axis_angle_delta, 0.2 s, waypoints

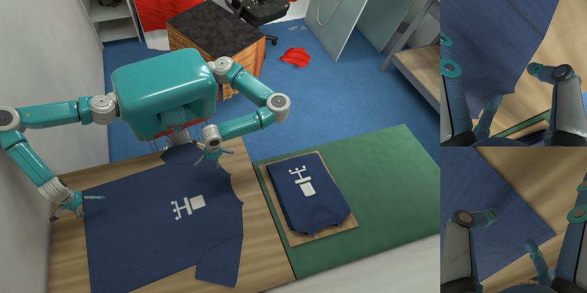R 302 -517 73, -1 0 -100, -100 5 1, 51, tips 0 -33 123, 95 0 110, 0 32 123, -95 0 110. L 340 90 90, 0 1 -100, -100 5 0, 50, tips 0 32 123, 94 0 110, 0 -32 123, -94 0 110. Base. Camera 837 -105 1132, -46 21 -86, 41 91 0

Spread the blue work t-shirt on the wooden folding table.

right position: -0.1 -0.1 -2.7; rotation: -0.81 -0.25 0.54 0.1; gripper: 5.1; index: 0.2 0.0 -0.1; middle: 0.0 0.0 0.0; ring: -0.2 0.0 -0.1
left position: 0.0 0.0 -3.8; rotation: -0.06 -0.16 -0.99 0.2; gripper: 5.1; thumb: 0.0 0.1 -0.1; index: 0.3 0.0 -0.3; middle: 0.0 0.0 0.1; ring: -0.2 0.0 -0.2
